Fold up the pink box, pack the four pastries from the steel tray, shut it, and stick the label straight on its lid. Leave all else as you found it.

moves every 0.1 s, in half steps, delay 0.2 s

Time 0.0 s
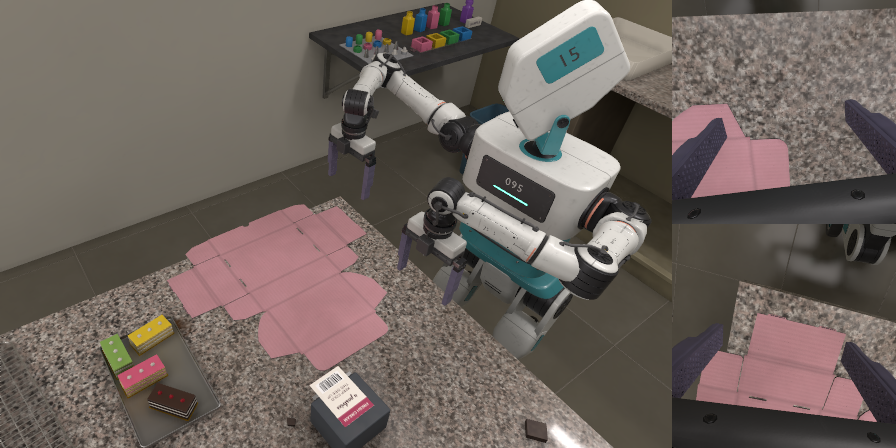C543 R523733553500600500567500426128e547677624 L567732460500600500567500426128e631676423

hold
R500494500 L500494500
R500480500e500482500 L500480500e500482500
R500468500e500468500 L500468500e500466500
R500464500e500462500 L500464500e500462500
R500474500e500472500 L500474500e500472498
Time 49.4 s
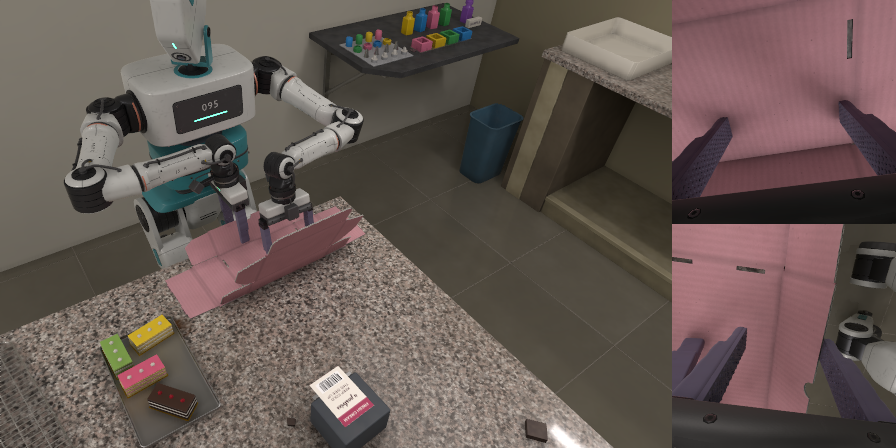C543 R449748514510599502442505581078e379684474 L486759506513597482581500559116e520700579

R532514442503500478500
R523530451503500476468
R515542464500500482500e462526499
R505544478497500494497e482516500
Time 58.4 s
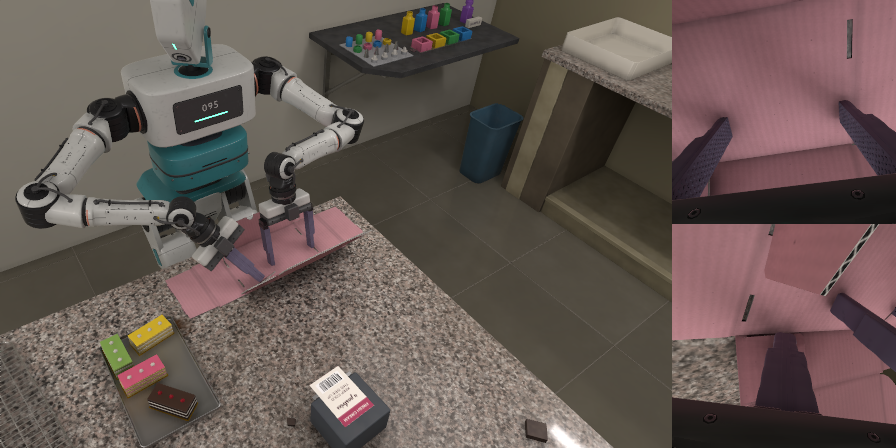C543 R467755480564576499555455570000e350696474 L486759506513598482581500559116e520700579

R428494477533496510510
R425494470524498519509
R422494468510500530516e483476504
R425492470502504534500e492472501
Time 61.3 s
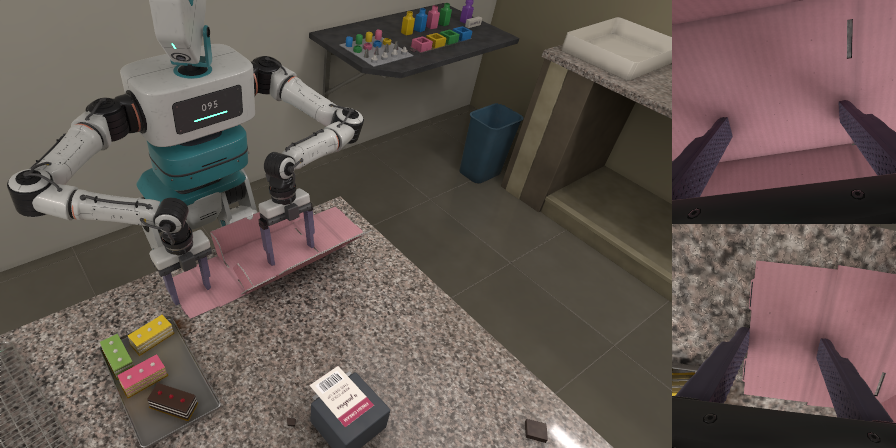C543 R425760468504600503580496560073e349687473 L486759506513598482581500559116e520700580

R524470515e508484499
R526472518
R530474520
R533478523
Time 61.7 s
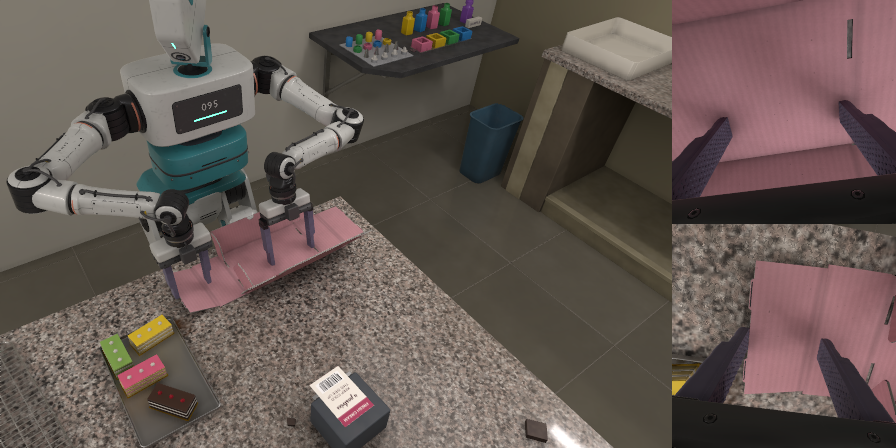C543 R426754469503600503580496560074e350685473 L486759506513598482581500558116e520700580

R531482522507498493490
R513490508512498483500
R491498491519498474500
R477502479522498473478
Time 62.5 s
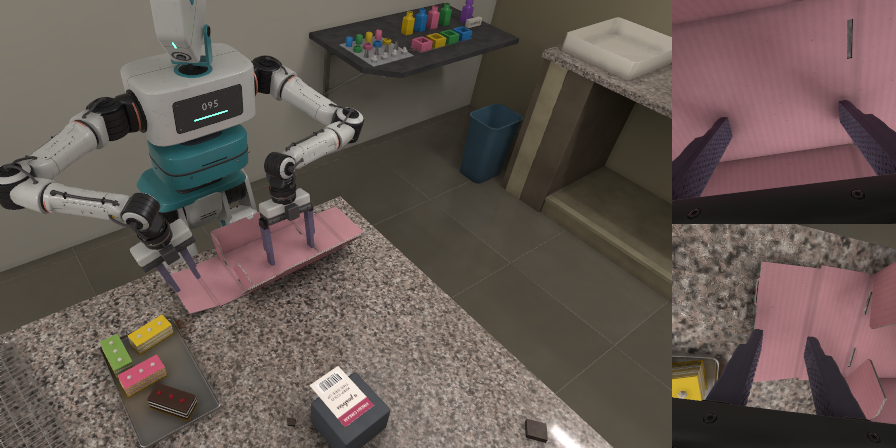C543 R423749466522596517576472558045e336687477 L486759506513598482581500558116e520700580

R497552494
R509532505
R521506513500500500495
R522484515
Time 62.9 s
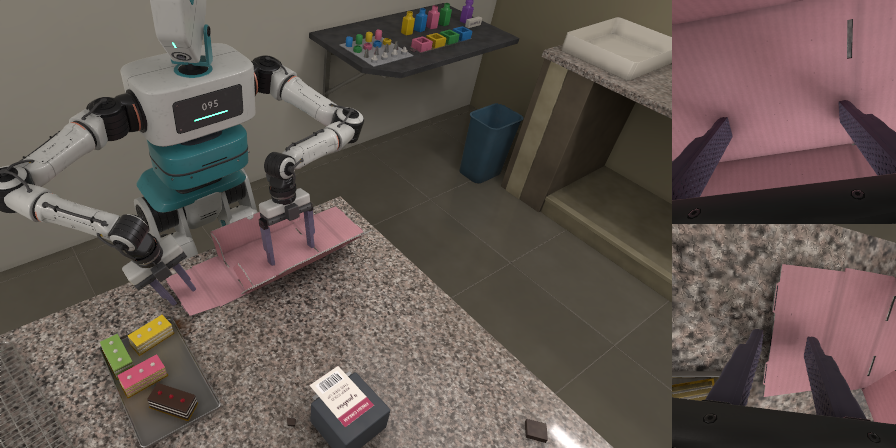C543 R421758465525595519576469557045e334690478 L486759506513598482581500558116e520700580

R515464508500500500484
R519458513e509482495
R522466515500500498476
R530490520
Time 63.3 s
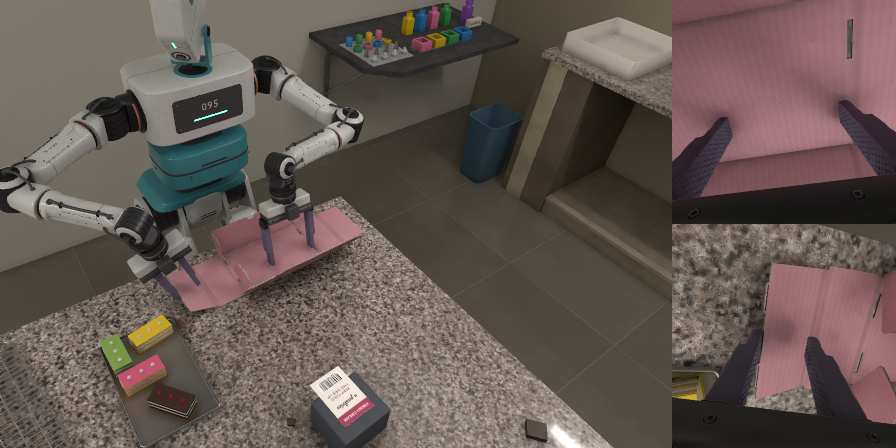C543 R424753467524595518576470557042e336689477 L486759506513598482581500558116e520700580

R532516520502500498493
R531530522
R528532520502498500496
R513522508
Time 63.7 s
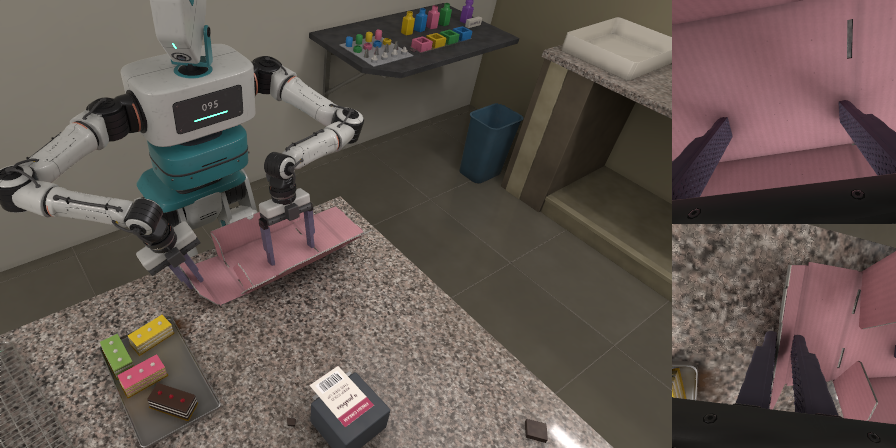C543 R430753472525595519576469557017e340688476 L486759506513598482581500558116e520700580

R499510496
R495500491
R499500496
hold
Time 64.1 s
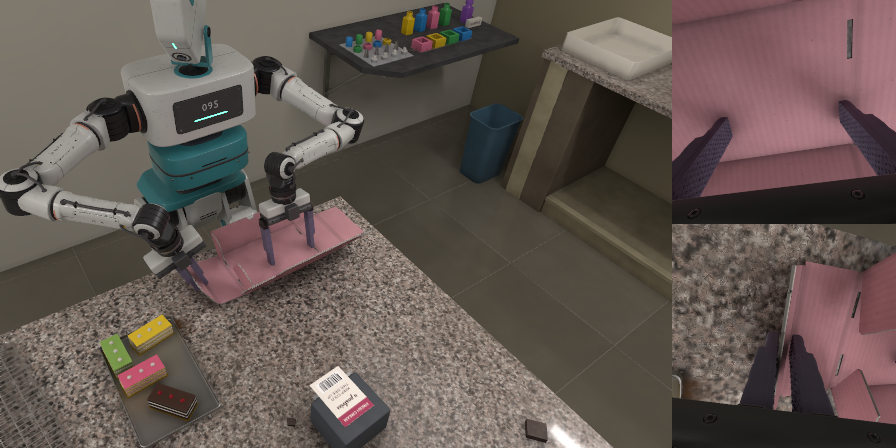C543 R431755472525595519576469558013e341689475 L486759506513598482581500558116e520700580

R500502498500500500493
R500502498500500500493
R502502498500500500493
hold
R495502493
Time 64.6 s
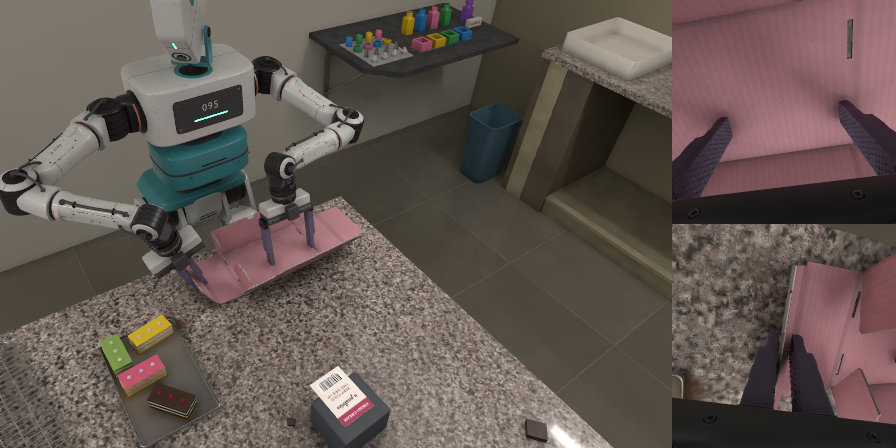C543 R431755473526595520575467558005e341689476 L486759506513598482581500558116e520700579

hold
hold
R495502493497500504490
hold
hold
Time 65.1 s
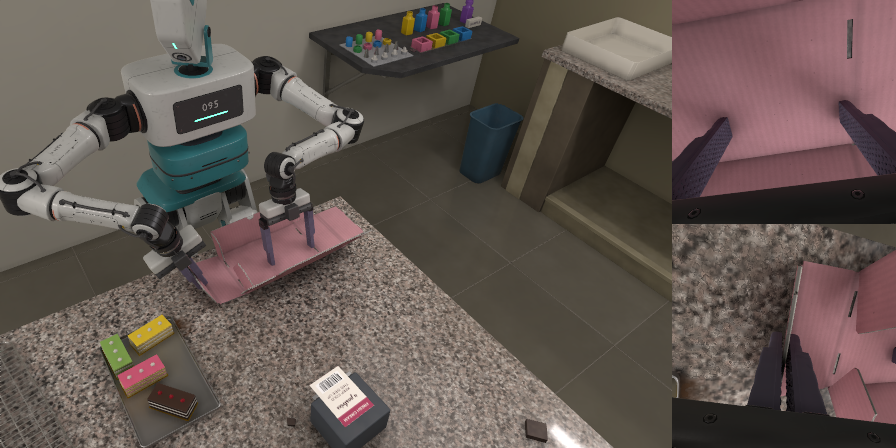C543 R431755473526594520575467557005e341689476 L486759506513598482581500558116e520700579

hold
hold
hold
hold
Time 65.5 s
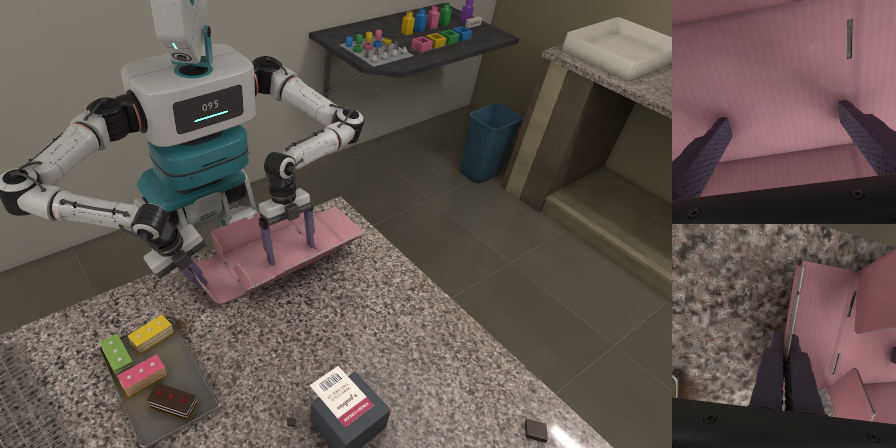C543 R432755473526594520575467557003e341689476 L486759506513598482581500558116e520700579

R499478496492500511500
R506452501488500517500
R513442508486500518500
R521446513486500518500e558460489
R528450518486500518500e566454492
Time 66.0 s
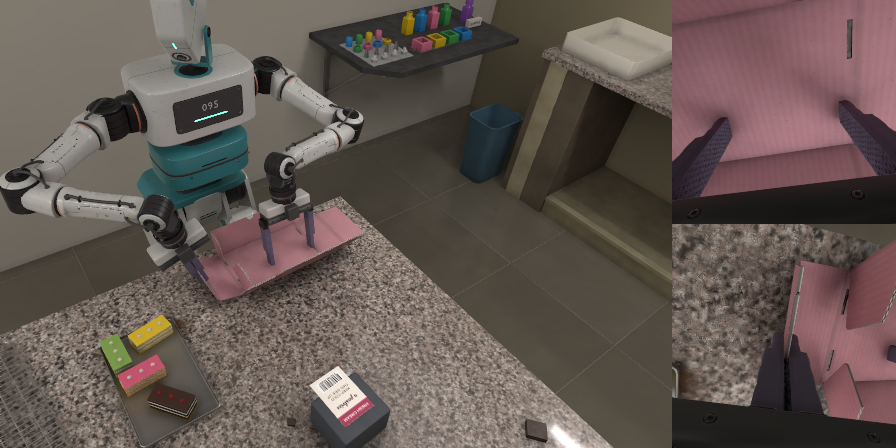C543 R433750474521596516577473558002e344687474 L486759506513598482581500558116e520700579

R535456523486500516500e573460495
R541464528488500517500
R544470530488498517500
R548476533488498515500
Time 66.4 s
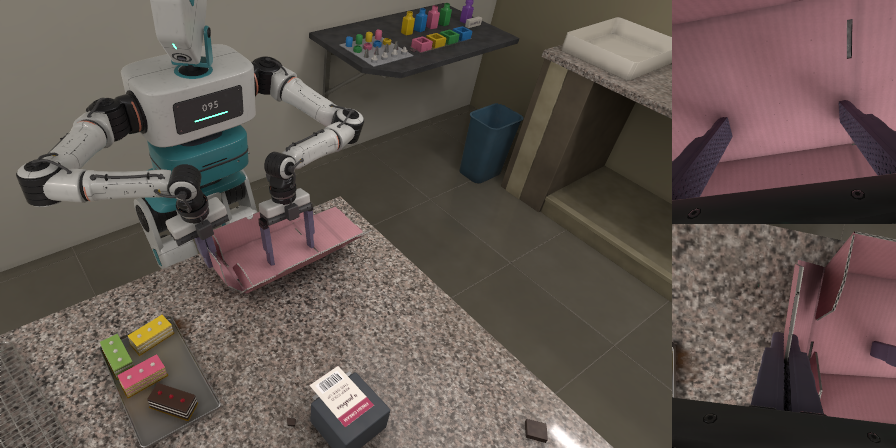C543 R439741479508599507580489560002e359679473 L485759506512598482581500558116e520700580

R544484532490500513500
R517490510498500502500
R484494486505498491500
R465498471510498487500
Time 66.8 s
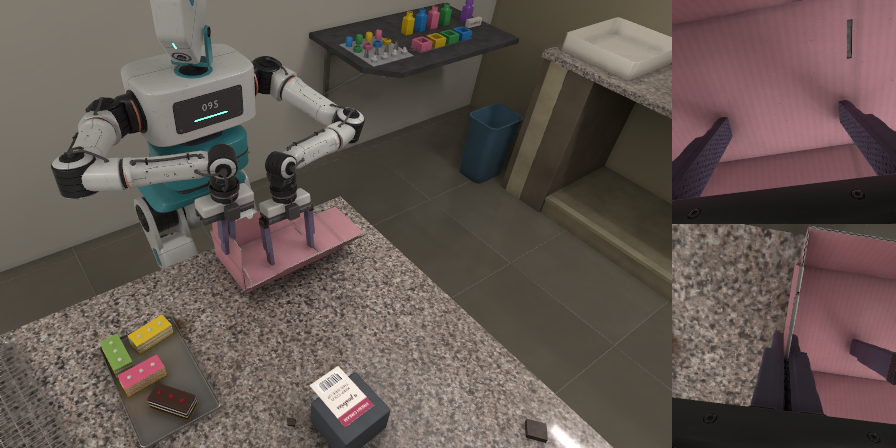C543 R448737486496600498580505560002e377674474 L485759506511598481581502558116e521700580

R466502469510500487500
R467508472508500489500
R467512472507500491500
R478506481505500495500
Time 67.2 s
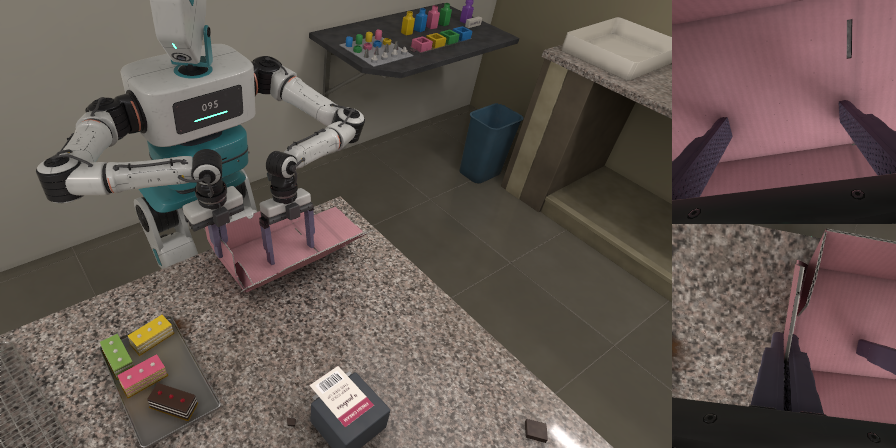C543 R442738481505600504580493560002e362678472 L485759506511598481581502558116e521700580

hold
R497496494
hold
L501524508504500499478
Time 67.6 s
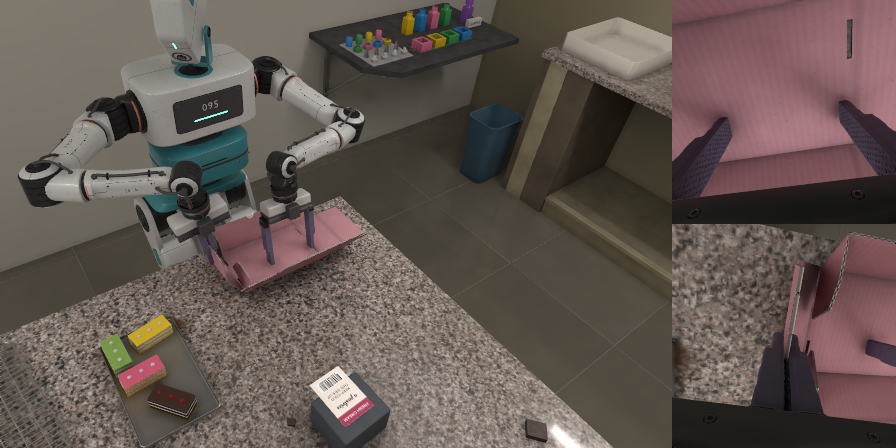C543 R439739479510599508579487560002e357680473 L485759506511598481581502558116e521700580

L502488516504500503500
L500446530503500506460
L502416547499500510460
L504418565498500514460
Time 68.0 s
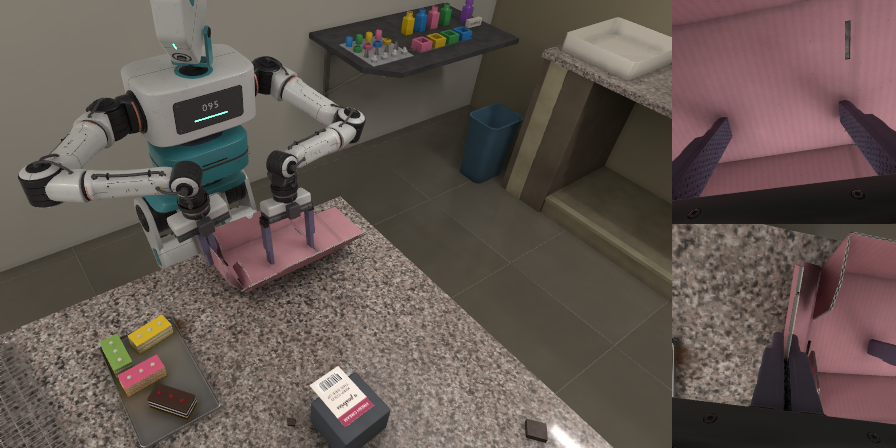C543 R438739478509599508579488560002e357680473 L485758508510598483581502558116e522700581

L510434580498500514460
L514448591500500514460e538480584
Re502498500 L514462597502500514460
L509472600500502514460
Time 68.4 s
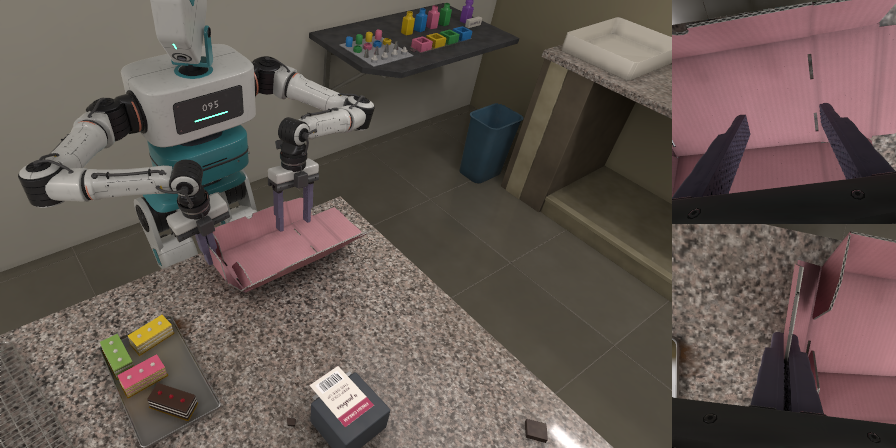C543 R438739478509599507579489560002e358680473 L487740524500598480580512558076e531694598

L496492604498502512460
L485510601499502510460
L478518588499500510500
L481518570499500508500
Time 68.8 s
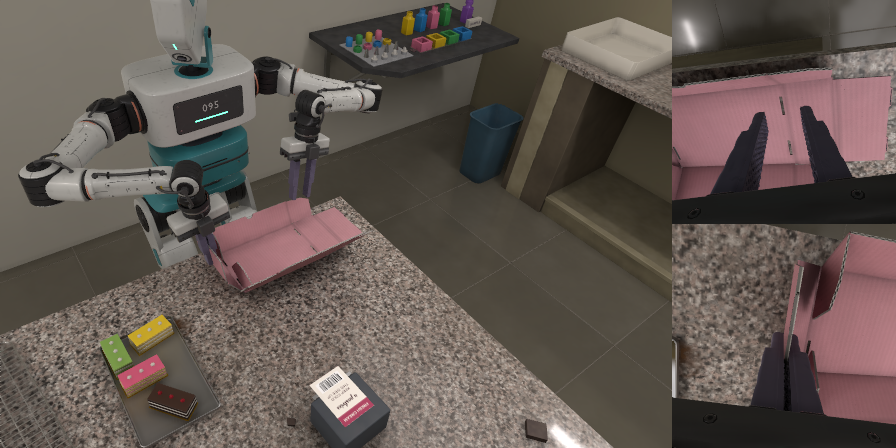C543 R438739478509599507579489560002e358679473 L488735543491597479580520557036e535693615

L489512541
hold
hold
L500502500
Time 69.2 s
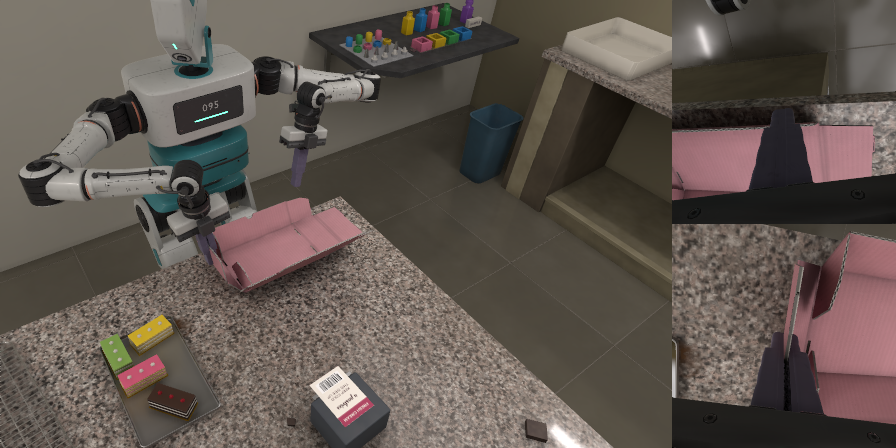C543 R438739478509599507579489560002e358679473 L485738558487596477579524557000e535695632

L500502500500500500500
hold
L495512495
R500502500 L483530488
R500504500 L478544485500502500500
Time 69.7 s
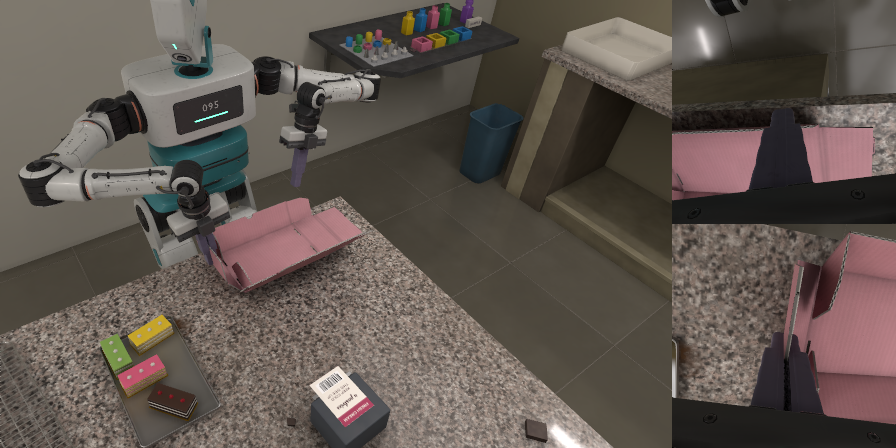C543 R438739478509599507579489560002e358679473 L485739558486596477579524557000e535695632

R500506500 L482552486
R500504500 L489554491
R500502500 L496556497
L510544497
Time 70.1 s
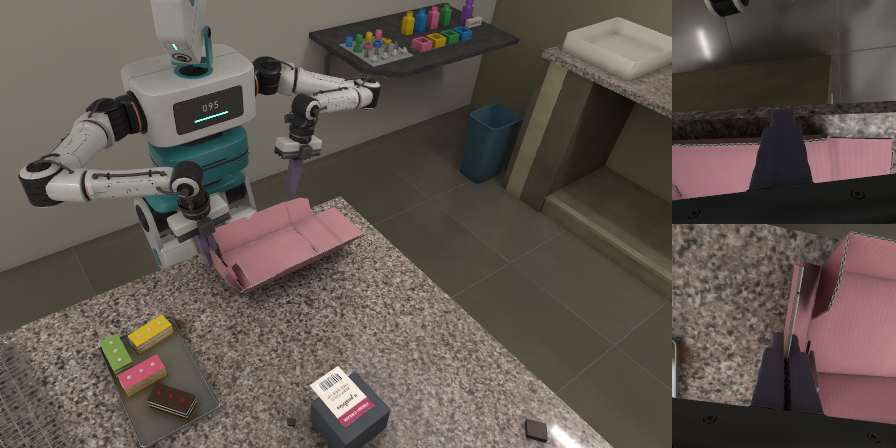C543 R438740478509599507579489560002e358680473 L481749555486597478579524556000e535701627

L529520492
L542502485498500502500
L543498479499500504500
L540496471501500506500
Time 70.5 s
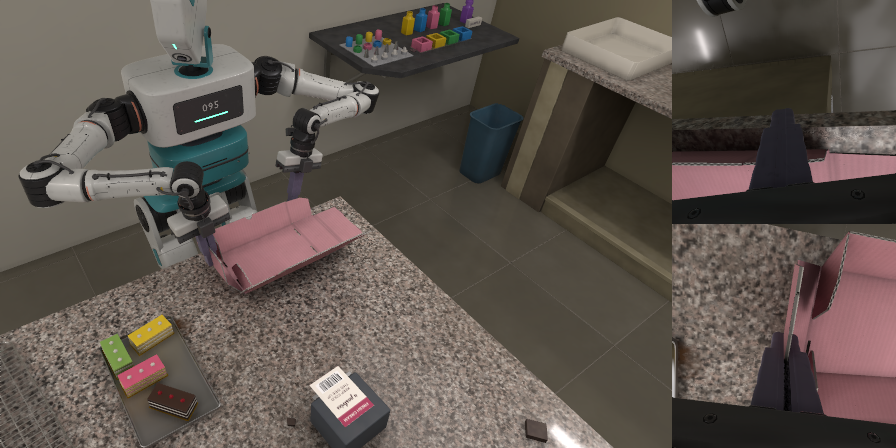C543 R438740478509599507579489560002e358680473 L483756553486597478579524556000e534703630

L540490457501500510500
L532488444498500514500
L513484433498500514500e502500454
L489482432496500514500
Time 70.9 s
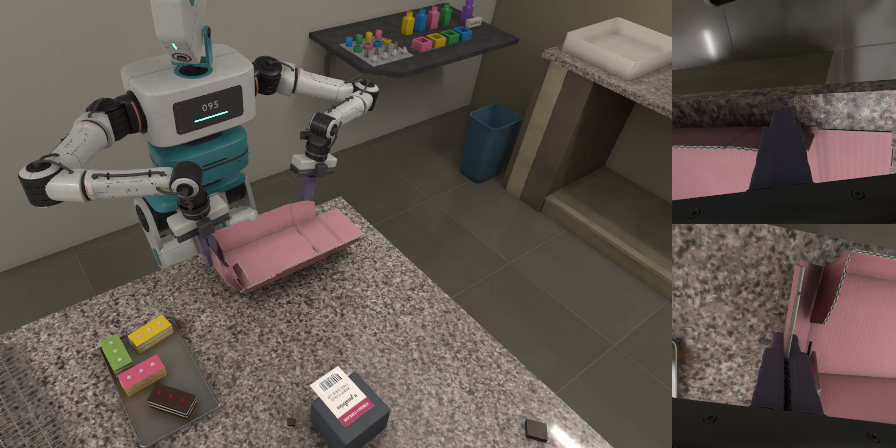C543 R438740478509599507580489559002e358680473 L492755547481596478578529556000e534703630

L468486435494500511500
L450494447492500511500
L438502464493500509500
L434510483495500509500
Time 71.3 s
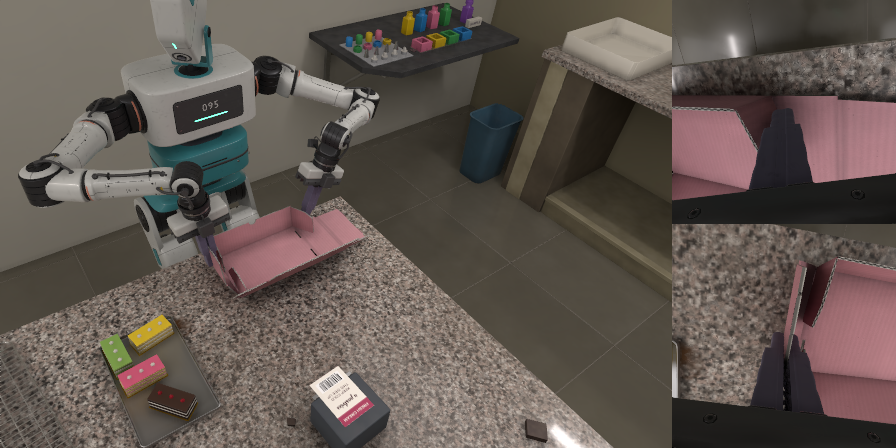C543 R438740478509599507580489559002e358679473 L489752531470592476574539555000e533705616

L439516504497500510500
L482508512497500504500
L549492508501498492500
L591486510503500490500
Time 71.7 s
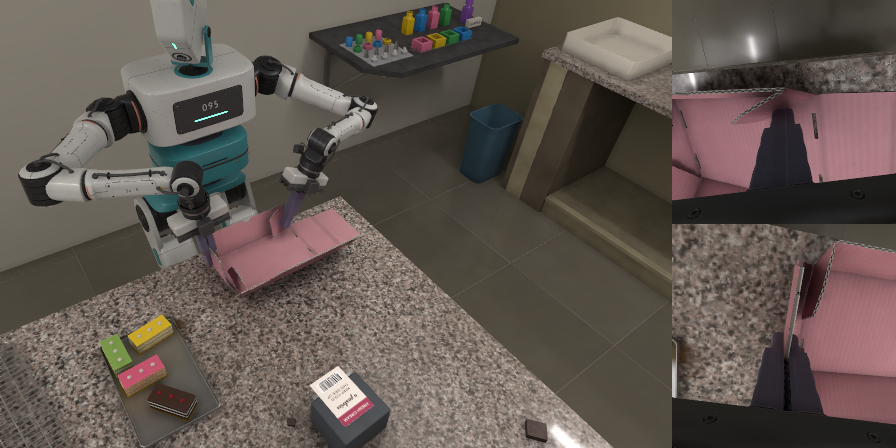C543 R438739478508599507579489560002e358679473 L476754529464589474572545553000e532708615

L600494521501500496500
L598504519492500503500
L599508501484502512500
L601510485482502518500
